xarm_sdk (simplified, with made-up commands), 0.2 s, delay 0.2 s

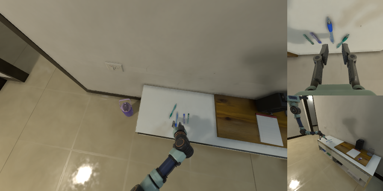R 386 -207 71, 61 -4 -79, 7 100 0, 32. Base. Camera 255 9 865, 36 6 -93, 16 -99 0
arm.set_servo_cartesian([385.6, -206.5, 71.0, -180.0, 37.7, 176.2])
arm.set_gripper_position(288)
base.move(0.0, 0.0, 0.0)

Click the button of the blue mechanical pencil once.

arm.set_servo_cartesian([381.2, -210.1, 65.7, -179.9, 37.9, 176.4])
arm.set_gripper_position(217)
